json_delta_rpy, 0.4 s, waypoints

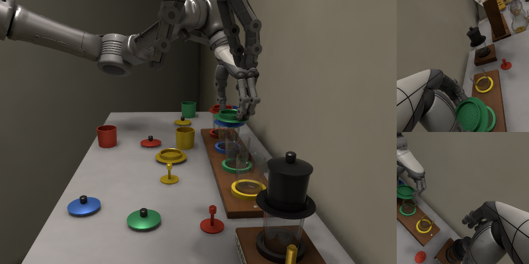R 684 -121 296, 0 0 -100, 94 34 0, 104, tips 9 -10 133, 25 112 135, 7 113 135, -11 113 131. L 748 158 151, -1 0 -100, -64 77 1, 53, tips 13 -14 134, 25 -83 135, 7 -83 135, -11 -47 60. Camera 704 -570 344, -4 95 -32, 100 5 2

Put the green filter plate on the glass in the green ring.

{"right": {"position": {"x": 0.0, "y": -0.5, "z": 0.0}, "rotation": {"roll": 0.0, "pitch": 0.0, "yaw": -0.1}}, "left": {"position": {"x": 17.4, "y": -26.4, "z": -24.4}, "rotation": {"roll": 0.0, "pitch": -0.7, "yaw": 0.5}, "grip": 0.36, "thumb": {"thumb_x": -1.0, "thumb_y": -14.0, "thumb_z": -1.1}, "index": {"index_x": -0.8, "index_y": 6.5, "index_z": -0.9}, "middle": {"middle_x": 0.0, "middle_y": 6.6, "middle_z": -1.4}, "ring": {"ring_x": 0.0, "ring_y": -0.1, "ring_z": 0.0}}}
